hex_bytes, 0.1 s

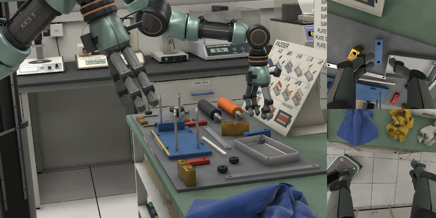R -61 196 916, 31 95 -7, 31 -17 -94, 126, tips 0 -75 146, 12 74 147, -12 74 147. L 272 411 1630, 0 100 0, 42 0 -91, 32, tips 0 25 146, 12 -24 146, -12 -24 146. Base. Camera 1332, -1 23 97, 100 5 0

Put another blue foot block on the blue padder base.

8008008008008008000008008008008008008008008008008017EA84380380D7F2BEE800800800800800800800800800800800800
